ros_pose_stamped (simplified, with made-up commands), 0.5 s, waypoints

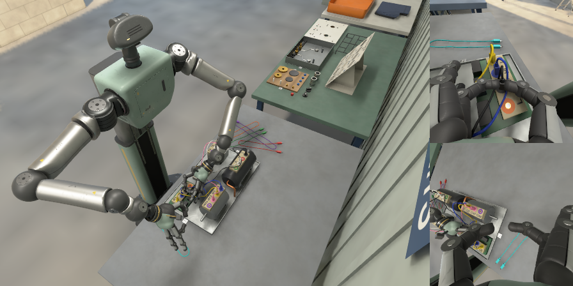R 520 -322 249, 40 49 -77, 42 -85 -32, 22, tips 0 -21 129, 23 101 131, 0 19 130, -23 103 129. L 338 -126 51, -30 -82 -48, -94 35 -2, 4, tips 0 13 129, 23 -78 145, 0 -9 131, -23 -77 145. Base. Camera 905 -640 1247, -38 54 -75, 84 55 -4
right_pose: {position: {x: 0.5203, y: -0.3224, z: 0.2489}, orientation: {x: -0.926, y: -0.167, z: -0.258, w: 0.219}}
right_gripper: {position: 0.0218}
right_thumb: {thumb_x: 0.0000, thumb_y: -0.0206, thumb_z: 0.1293}
right_index: {index_x: 0.0230, index_y: 0.1010, index_z: 0.1307}
right_middle: {middle_x: 0.0000, middle_y: 0.0188, middle_z: 0.1305}
right_ring: {ring_x: -0.0230, ring_y: 0.1026, ring_z: 0.1286}
left_pose: {position: {x: 0.3384, y: -0.1265, z: 0.0515}, orientation: {x: 0.488, y: -0.710, z: 0.297, w: 0.412}}
left_gripper: {position: 0.0039}
left_thumb: {thumb_x: 0.0000, thumb_y: 0.0126, thumb_z: 0.1289}
left_index: {index_x: 0.0230, index_y: -0.0777, index_z: 0.1451}
left_middle: {middle_x: 0.0000, middle_y: -0.0090, middle_z: 0.1312}
left_ring: {ring_x: -0.0230, ring_y: -0.0772, ring_z: 0.1450}
base: {forward: 0.0000, left: 0.0000, turn_left: 0.000}

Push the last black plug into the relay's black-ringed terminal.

right_pose: {position: {x: 0.5210, y: -0.3230, z: 0.2489}, orientation: {x: -0.926, y: -0.167, z: -0.258, w: 0.220}}
right_gripper: {position: 0.0215}
right_thumb: {thumb_x: 0.0000, thumb_y: -0.0200, thumb_z: 0.1293}
right_index: {index_x: 0.0230, index_y: 0.1036, index_z: 0.1282}
right_middle: {middle_x: 0.0000, middle_y: 0.0189, middle_z: 0.1303}
right_ring: {ring_x: -0.0230, ring_y: 0.1030, ring_z: 0.1282}
left_pose: {position: {x: 0.3374, y: -0.1262, z: 0.0507}, orientation: {x: 0.491, y: -0.710, z: 0.294, w: 0.412}}
left_gripper: {position: 0.0178}
left_thumb: {thumb_x: 0.0000, thumb_y: 0.0197, thumb_z: 0.1288}
left_index: {index_x: 0.0230, index_y: -0.1006, index_z: 0.1308}
left_middle: {middle_x: 0.0000, middle_y: -0.0180, middle_z: 0.1300}
left_ring: {ring_x: -0.0230, ring_y: -0.0991, ring_z: 0.1314}
